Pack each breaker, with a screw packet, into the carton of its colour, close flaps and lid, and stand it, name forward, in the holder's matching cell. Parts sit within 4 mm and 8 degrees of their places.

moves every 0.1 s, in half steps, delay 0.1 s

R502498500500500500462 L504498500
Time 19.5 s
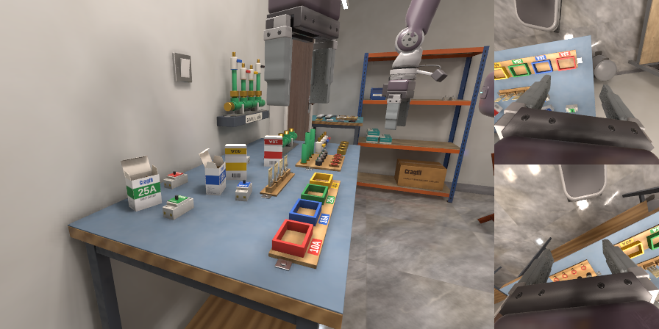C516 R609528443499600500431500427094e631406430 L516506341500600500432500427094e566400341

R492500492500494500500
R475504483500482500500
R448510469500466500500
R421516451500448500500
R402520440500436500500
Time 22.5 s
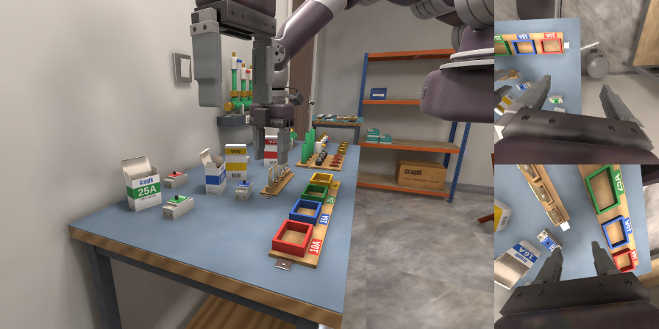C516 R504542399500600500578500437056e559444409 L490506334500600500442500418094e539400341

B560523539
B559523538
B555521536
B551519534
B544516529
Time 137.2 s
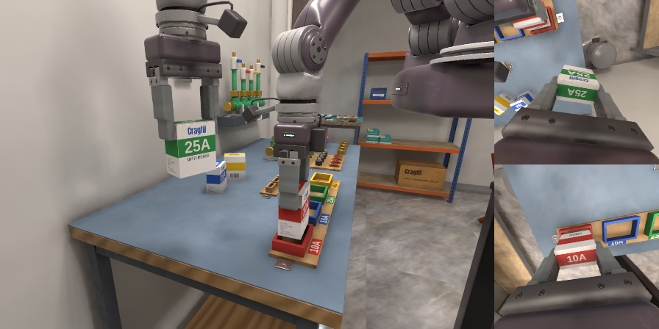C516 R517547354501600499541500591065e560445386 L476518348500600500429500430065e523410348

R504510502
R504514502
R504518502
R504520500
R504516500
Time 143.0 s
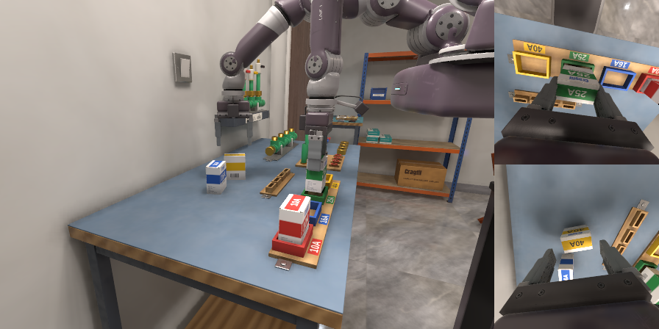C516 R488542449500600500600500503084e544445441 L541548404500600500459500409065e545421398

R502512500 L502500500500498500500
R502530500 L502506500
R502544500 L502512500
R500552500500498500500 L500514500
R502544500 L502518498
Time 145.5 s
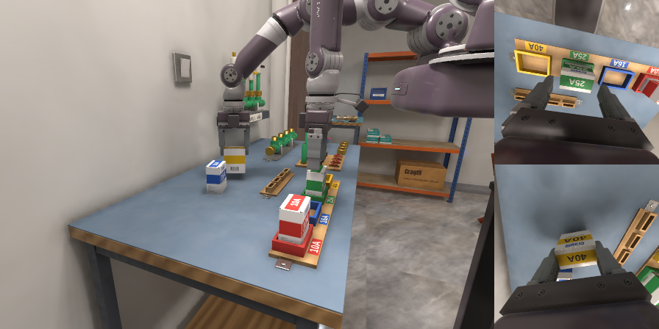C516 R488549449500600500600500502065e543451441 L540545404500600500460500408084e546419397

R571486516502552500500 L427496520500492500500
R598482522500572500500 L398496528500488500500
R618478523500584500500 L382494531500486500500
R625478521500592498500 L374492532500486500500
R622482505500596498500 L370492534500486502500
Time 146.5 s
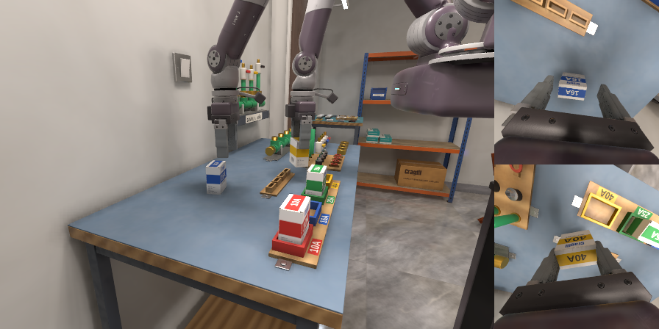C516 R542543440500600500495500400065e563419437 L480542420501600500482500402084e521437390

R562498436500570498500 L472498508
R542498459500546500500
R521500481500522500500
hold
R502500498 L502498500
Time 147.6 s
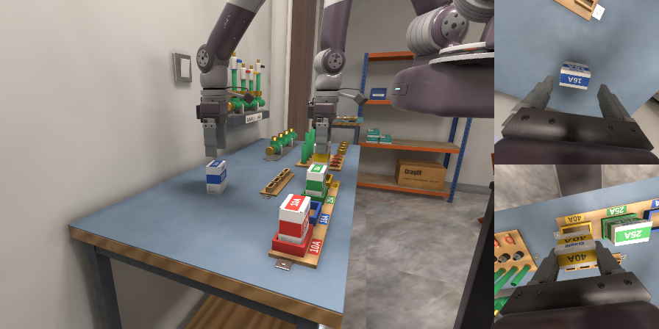C516 R551543430500600501459501409065e566418429 L477542421500600500484500401084e520439390

hold
hold
L500514502
L498532504
L498548504502500500500
L498554504
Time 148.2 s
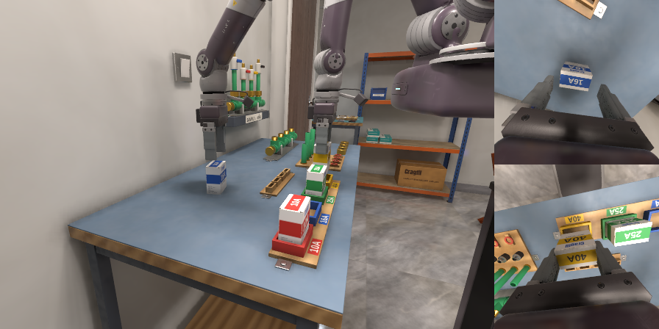C516 R551543430500600501459501409065e566418429 L476545421500600500484500401084e519442391

L500544502
L502528500
L504512500
hold
hold
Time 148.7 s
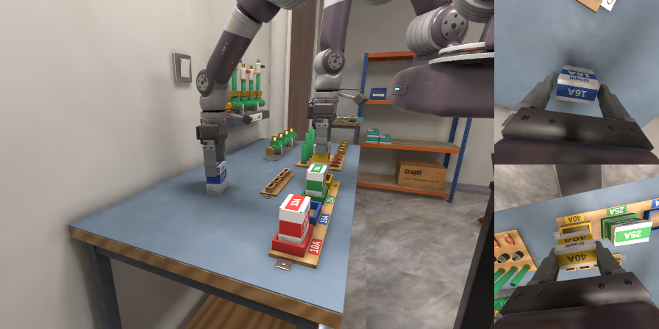C516 R551543430500600501459501409065e566418429 L476556422500600501484501401084e518451392

hold
L502500498500500500479
hold
hold
hold
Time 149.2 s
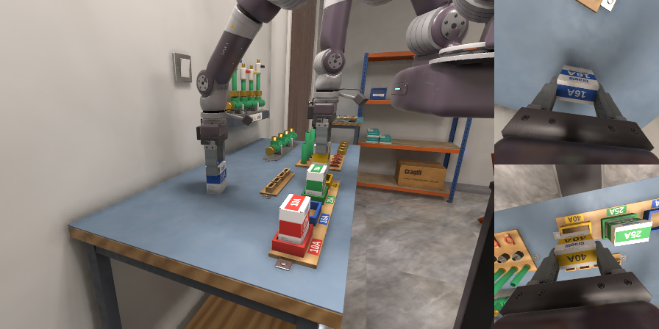C516 R551543430500600500459501409065e566418429 L476556422500600501484501401065e518451392

L502494500
L502488500
L502476500
L502462498
L512460491500502502500
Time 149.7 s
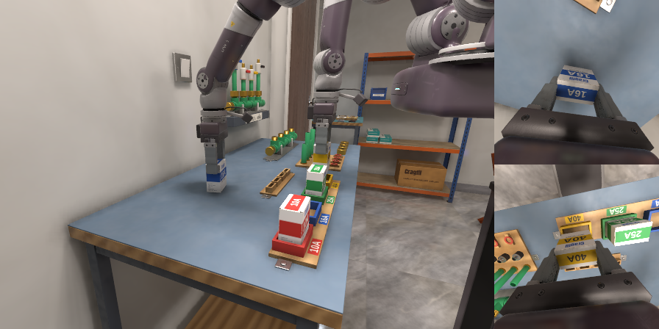C516 R551543430500600500459501409065e566418429 L476553422500600501484501401065e518449392

L527474480500504500500
L552482461500508500500
L577478439500510500500
L598476424498512500500
L607478417498514498500
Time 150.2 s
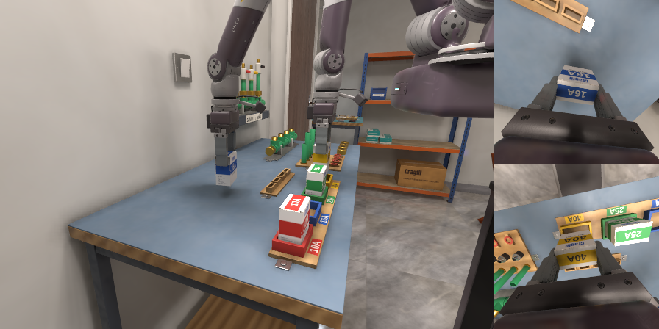C516 R551543430500600500459501409065e566418429 L489546412499600501477501403065e524430387

L611482413498516498500
L611488413498514498500
L609494415498514498500
L605498418498514498500
L592498430498512498500
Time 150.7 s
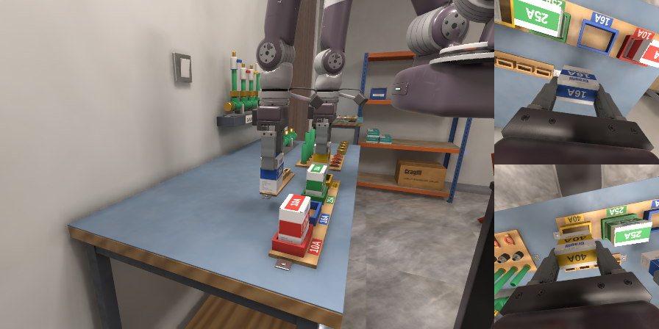C516 R551543430500600500459501409065e566418429 L517543389499600500464500407065e531417380

Re502500500 L567498450498508498500e502494492
L538498472498506498500
L515500489
L504500498
hold
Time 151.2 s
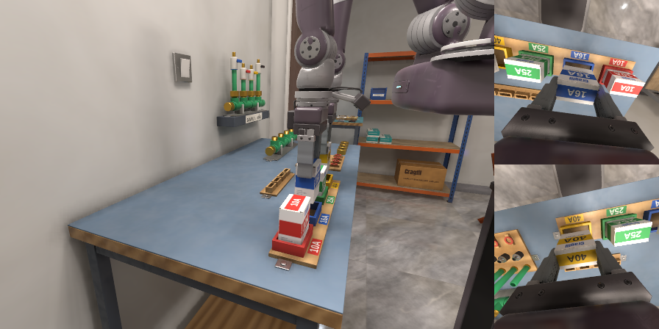C516 R551543430500600501459501409065e566418429 L529543379500600500458500409065e531416379

hold
R506508498 L504508498500498500500
R510518495500502502500 L504518496
R508518496 L502518496
R502512498 L502512498
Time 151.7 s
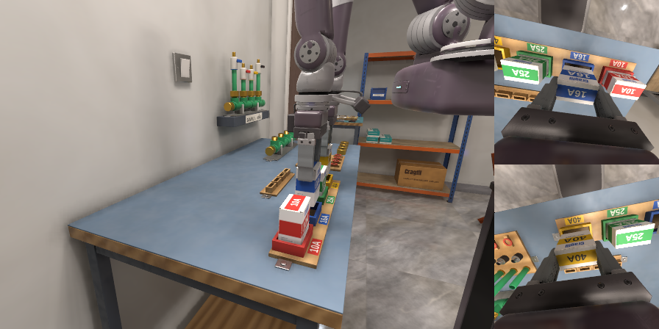C516 R552546429500600500459500409065e565421429 L530546379501600500459500409065e529419379

hold
hold
R504498500
hold
hold
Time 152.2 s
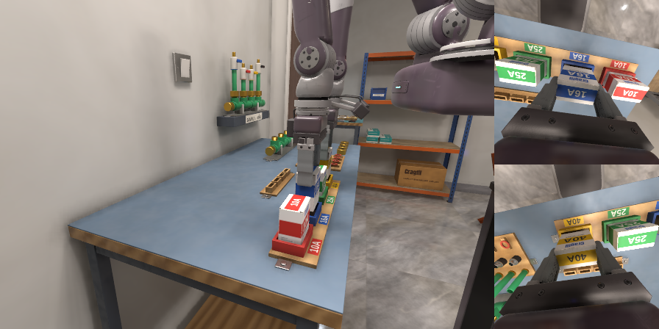C516 R552547429499600500458500409065e565421429 L530547379501600500459500409065e529420380

hold
hold
hold
R502498502
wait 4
R502502498498498500500 L502504500500500502500
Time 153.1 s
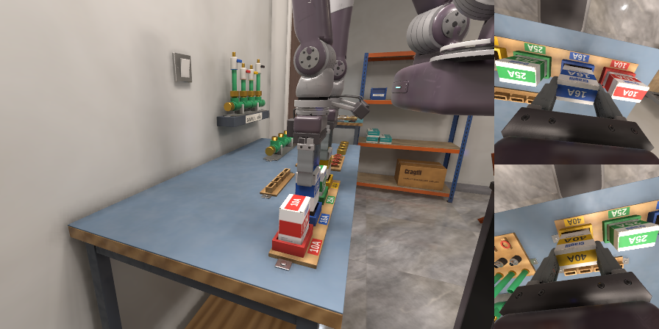C516 R552547429499600500458500409065e565421429 L530547379501600500459500409065e529420380

R500508498e488508501 L504510500
R500514500 L502512500
R502516500 L502514500502500500500
R504518498 L502518500
R502520498e482520497 L502520498
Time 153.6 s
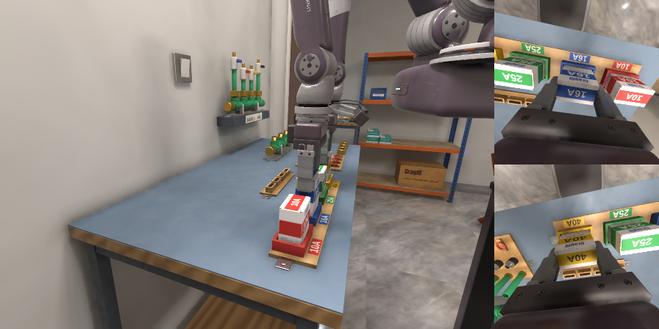C516 R552551429500600500459500409065e562424429 L530551379500600500459500409065e528423380

R504516498e484516497 L502516498
R502510500e490510499 L500510500
Re496504500
hold
hold
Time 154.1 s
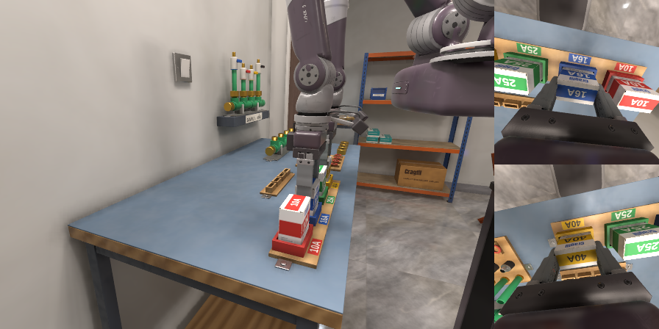C516 R552554429499600500459500409065e559427429 L530554379500600500459500409065e525427381

R502502500500500500529 L502500500500500500529
hold
hold
L500498500
hold
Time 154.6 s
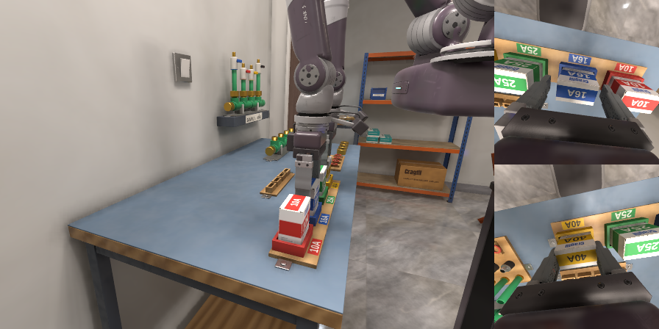C516 R552554429499600500459500409065e559427429 L530554379500600500459500409094e525428381

hold
hold
hold
R504494500 L504496500
R504484500 L504486500
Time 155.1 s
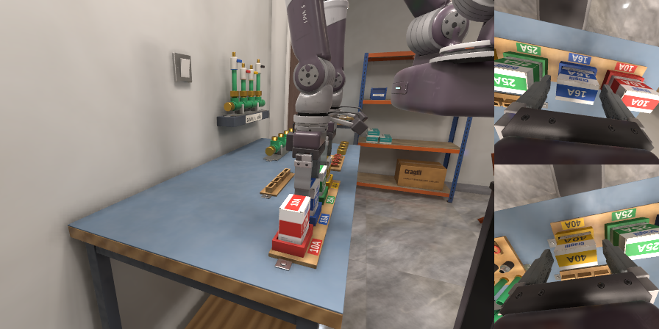C516 R552554429499600500459500409094e559428429 L529554379500600500459500409094e525427381

R502474500 L502472500
R502460500 L502458500
R502446500 L502448500
R500432498 L502434500
R500420498 L502420500
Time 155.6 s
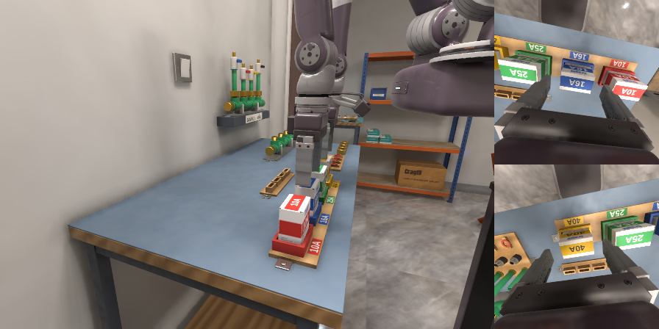C516 R552542429499600500459500409094e566416429 L529542379500600501459501409094e532415377

R502414500 L504414500
R504420500 L504422500e568436462
R502450500e536472502 L502452500e550466469
Re514490501 L502482500e517492487
Le500498502
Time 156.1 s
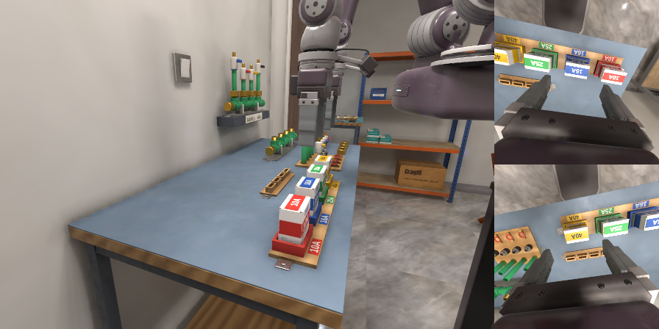C516 R553526428499600500459499409094e578404430 L530526379499600501459500409094e545402369

hold
hold
R504498500
hold
hold
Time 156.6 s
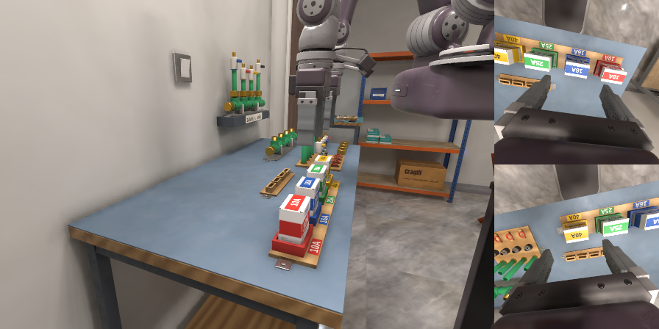C516 R552526429499600500459500409094e578404430 L530526379500600500459500409094e545401369

R502498498
hold
hold
R504498500
hold
hold
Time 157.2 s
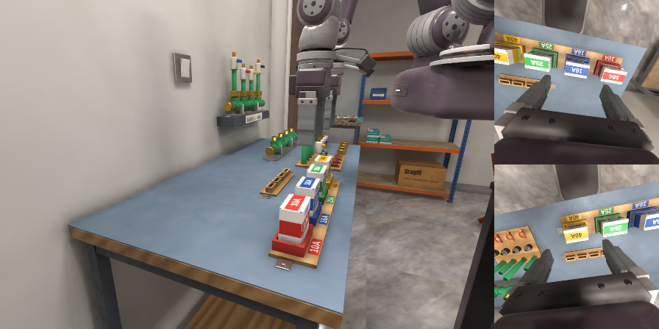C516 R552526428499600500459500409094e578404430 L530526379500600500459500409094e545401369

hold
hold
hold
hold
hold
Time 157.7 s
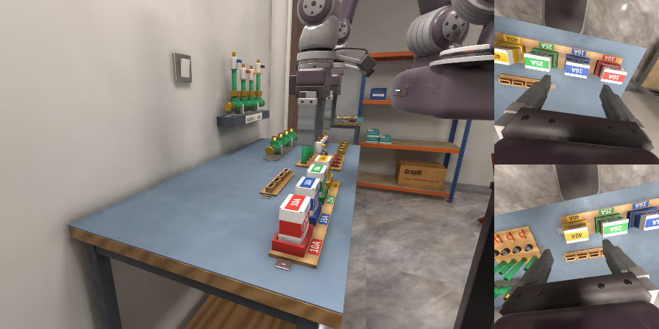C516 R553526428499600500459500409094e578404430 L530526379500600500459500409094e545401369

hold
hold
hold
hold
hold
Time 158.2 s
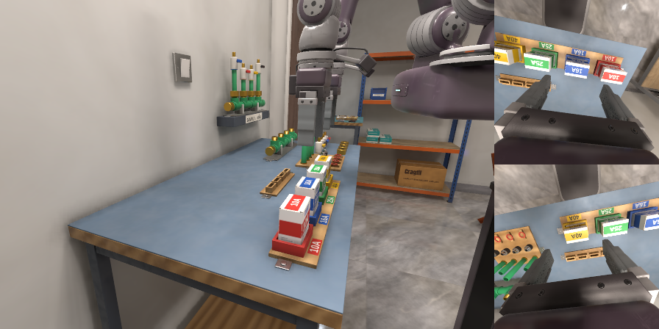C516 R553526428499600500459500409094e578404430 L530526379500600500459500409094e545401369

done
